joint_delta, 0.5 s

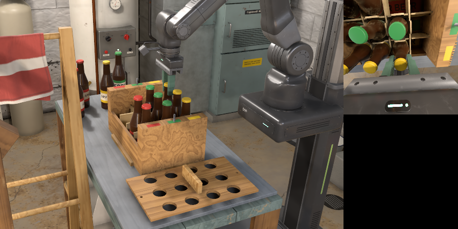R joints 2 31 97 0 51 -1, 490 -78 192, 0 0 -100, 0 -100 0, 29. Torso joints 528. Base. Camera 1050 1099 741, -39 -81 -44, -90 43 3

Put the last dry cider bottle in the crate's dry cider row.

R500493497500510500519 B500500500
